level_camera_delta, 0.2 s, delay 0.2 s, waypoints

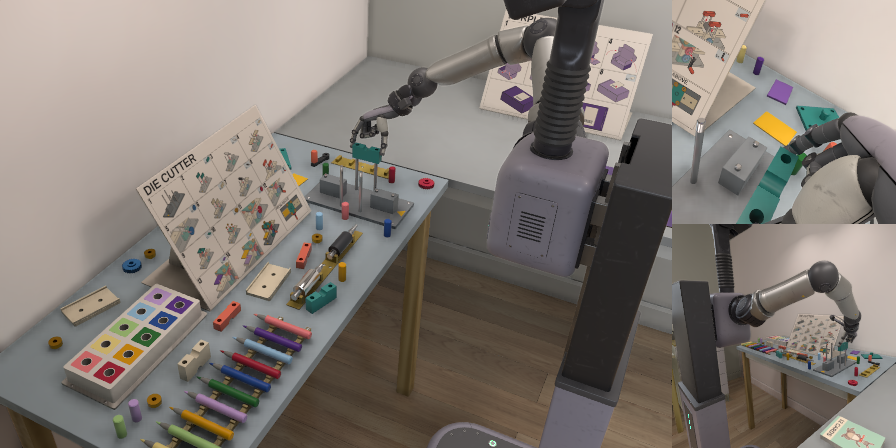R 78 867 1505, -20 90 -39, -89 1 46, 45, tips 12 0 105, 12 78 105, 5 38 53, -9 36 47. Base. Camera 1007, 0 59 81, 100 0 0

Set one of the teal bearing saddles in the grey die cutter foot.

R500510500500500500485t501521500i501479500m500500500r500500500 B500500500
